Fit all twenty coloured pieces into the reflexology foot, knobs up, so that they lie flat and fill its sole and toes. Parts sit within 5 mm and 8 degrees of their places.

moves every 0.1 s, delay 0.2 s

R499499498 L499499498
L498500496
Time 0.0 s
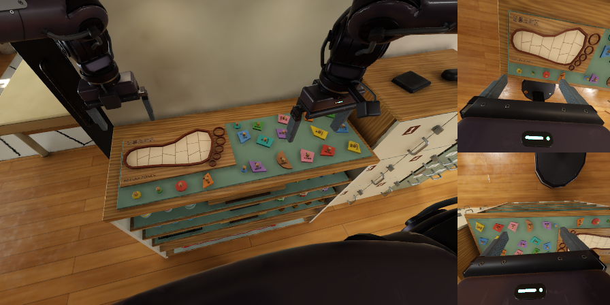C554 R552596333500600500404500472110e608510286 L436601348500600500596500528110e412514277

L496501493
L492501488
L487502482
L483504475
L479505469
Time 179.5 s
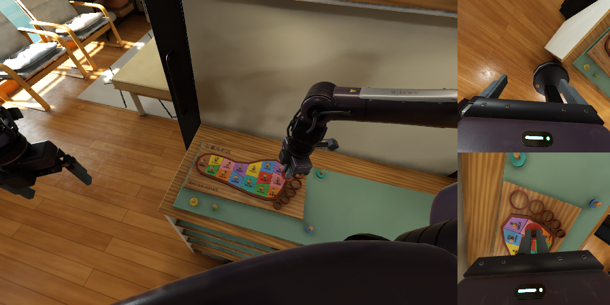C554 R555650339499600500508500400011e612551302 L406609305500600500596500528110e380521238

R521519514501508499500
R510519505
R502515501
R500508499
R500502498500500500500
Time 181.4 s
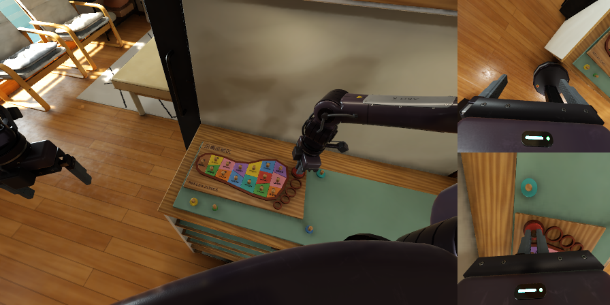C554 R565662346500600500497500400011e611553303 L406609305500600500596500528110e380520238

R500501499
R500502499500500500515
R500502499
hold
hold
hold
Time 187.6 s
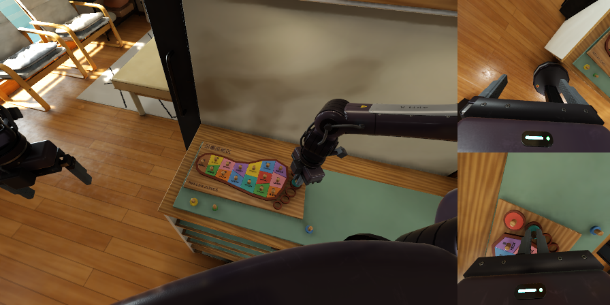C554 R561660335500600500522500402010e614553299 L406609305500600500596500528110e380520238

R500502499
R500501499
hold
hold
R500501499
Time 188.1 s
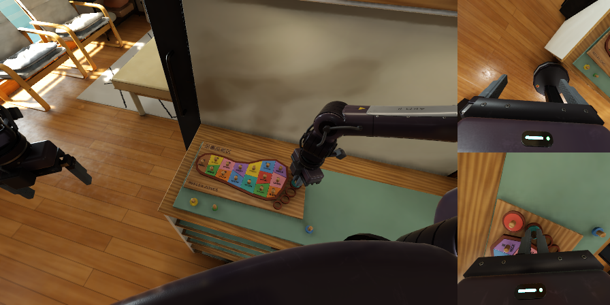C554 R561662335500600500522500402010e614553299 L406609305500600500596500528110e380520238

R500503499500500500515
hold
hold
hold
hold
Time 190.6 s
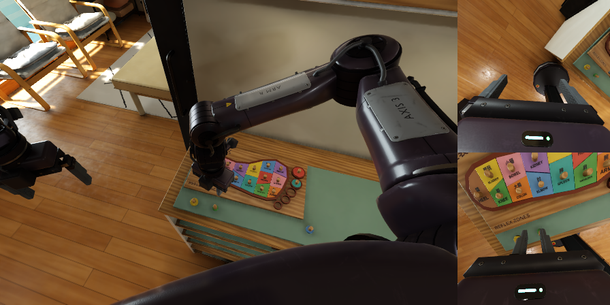C554 R486652322501600500588499452025e552552328 L406609305500600500596500528110e380520237

R474506495500484501500
R485507496501486501500
R494504498501491501500
hold
R502499500500500500500
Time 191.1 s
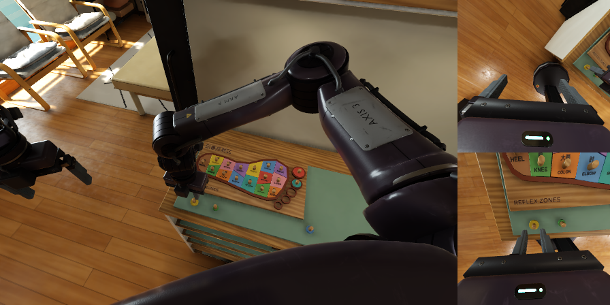C554 R473655319500600500597500476025e539553327 L406609305500600500596500528110e381520238

hold
R501501499
R501509499
R502517499
R502519499
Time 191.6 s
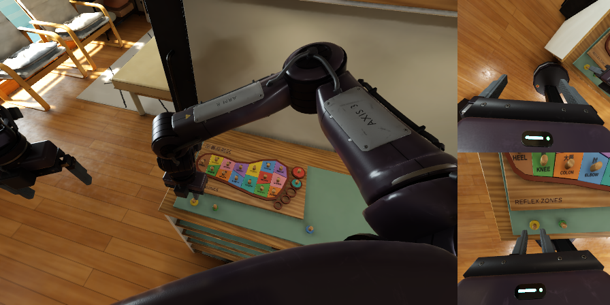C554 R473658319500600500597500476025e539554327 L406609305500600500596500528110e381520238

R501518499
R501513500e494506498
R501508500e497502499
hold
R502500499
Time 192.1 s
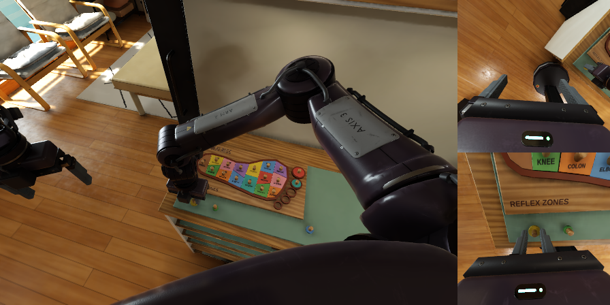C554 R473665319500600500597500476025e537559326 L406609305500600500596500528110e381520237

hold
hold
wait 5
R502499500500500500475
hold
hold
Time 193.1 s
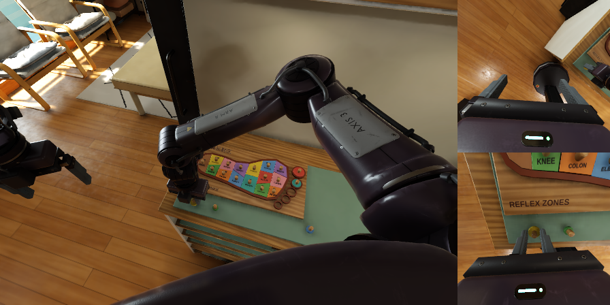C554 R473665319500600500597500476025e537558326 L406609305500600500596500528110e381520237

R501500499
hold
hold
hold
hold
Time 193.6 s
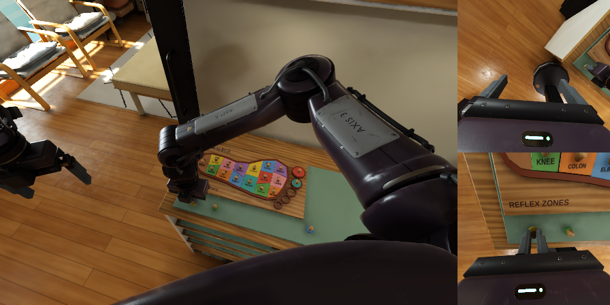C554 R473665320500600500597500476010e537558326 L406609305500600500596500528110e381520237

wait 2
R501489499
R503479500
R517476501
R531476502
R543481503
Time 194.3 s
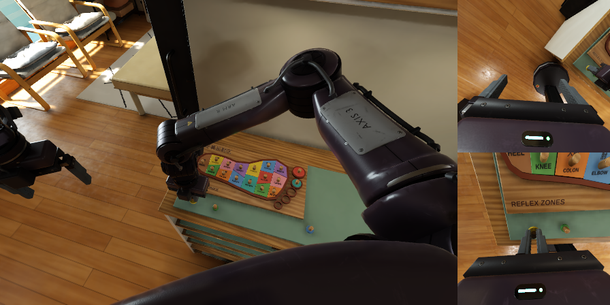C554 R478657320500600500597500476010e542554327 L406609305500600500596500528110e381520237

R550487504
R553491504e548487499
R553493504
R552494504
R553495504
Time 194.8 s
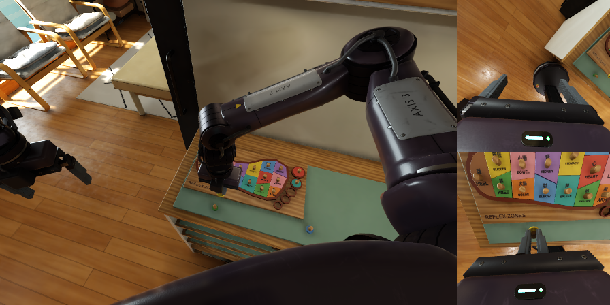C554 R505651322500600500597500476010e567547327 L406609305500600500596500528110e380520237

R554497504
R554498505e547495479
R553499505
R552500504
R552502503e544510466
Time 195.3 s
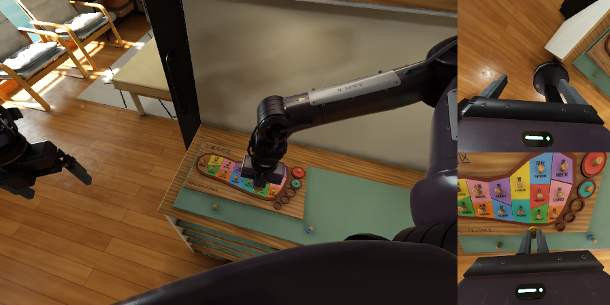C554 R531650325500600500597500476010e595545316 L406610305500600500596500528110e380520238

R551505504e541512463
R542512503e527513473
R529518503e515512482
R515519501
R504516500
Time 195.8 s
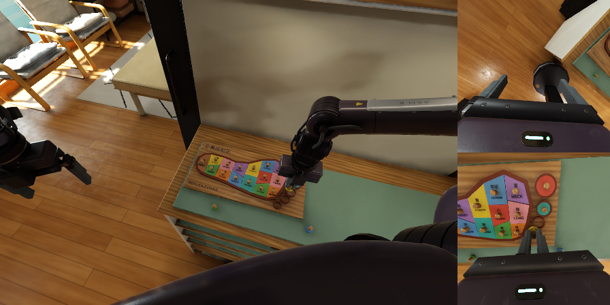C554 R555656327500600500597500476010e613551300 L406609305500600500596500528110e380520238

R499509500
hold
hold
hold
hold
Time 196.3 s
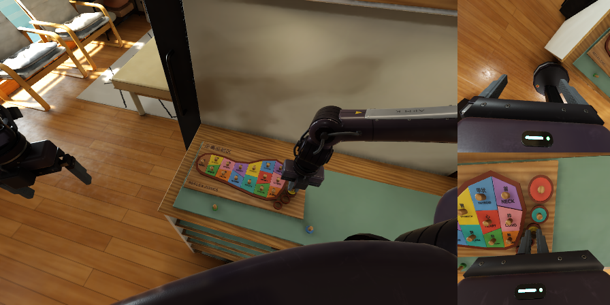C554 R556659327500600500597500476010e614552300 L406609305500600500596500528110e380520238

hold
R499499499
hold
R499499499
hold
hold
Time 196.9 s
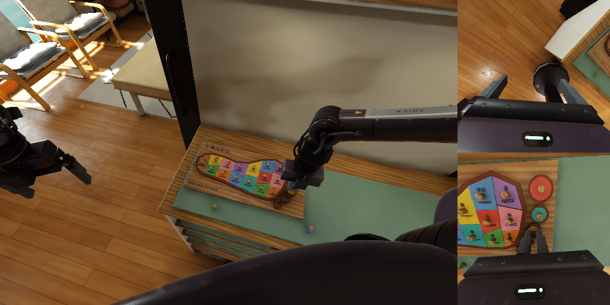C554 R555659327500600500597500476010e613552300 L406609305500600500596500528110e380520238

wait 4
R501501499
R501503499
R500504499
R500503499
R500503498
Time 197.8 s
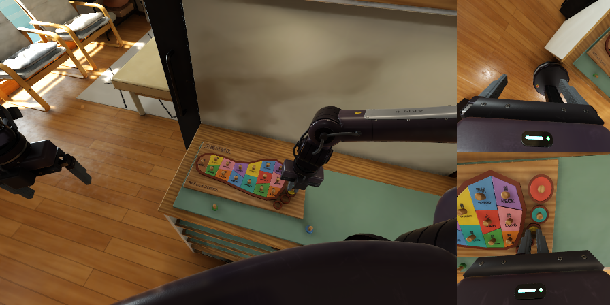C554 R555660327500600500597500476010e613553301 L406609305500600500596500528110e380520238

R500503498
hold
hold
hold
R500501500
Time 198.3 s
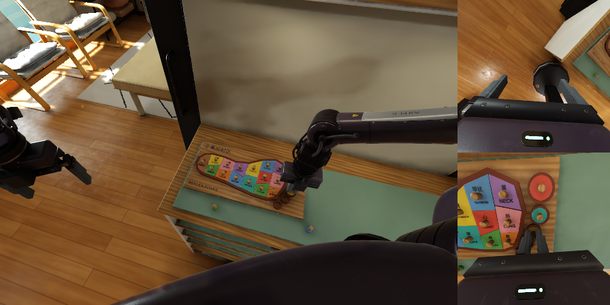C554 R555662327500600500597500476010e613553301 L406609305500600500596500528110e380520238

R500502500500500500515
R500502499
hold
hold
R501497499
R501487499
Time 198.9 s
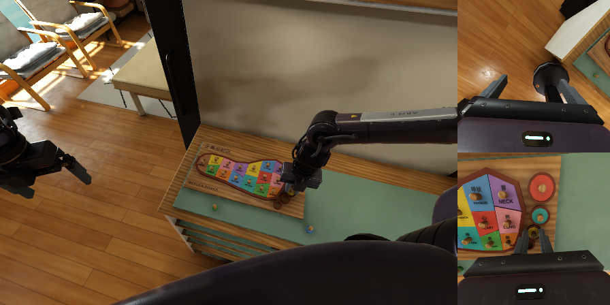C554 R555663327500600500597500476025e612553301 L406609305500600500596500528110e380520238

R501477496
R505475482
R509479467
R513486455
R515493451
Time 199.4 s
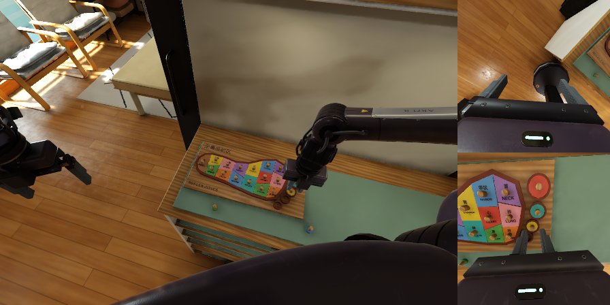C554 R558653320500600500597500476025e619552292 L406609305500600500596500528110e380520237

R514500454
R512504461
R508507473
R505509484
R502506493
